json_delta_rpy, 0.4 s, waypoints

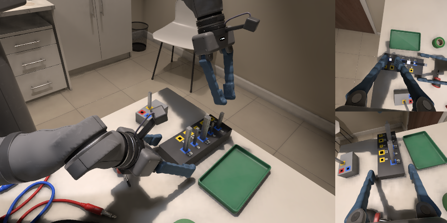R 665 -95 33, 40 65 -64, 85 -52 0, 105. L 753 44 138, 41 -24 -88, -50 -86 0, 20. Camera 735 -448 465, -19 75 -64, 95 30 7

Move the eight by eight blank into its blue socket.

{"right": {"position": {"x": -23.5, "y": -39.2, "z": 60.2}, "rotation": {"roll": 0.0, "pitch": -0.1, "yaw": 0.4}}, "left": {"position": {"x": -33.6, "y": 48.1, "z": 46.6}, "rotation": {"roll": -0.1, "pitch": 0.5, "yaw": 0.1}, "grip": 0.65}}
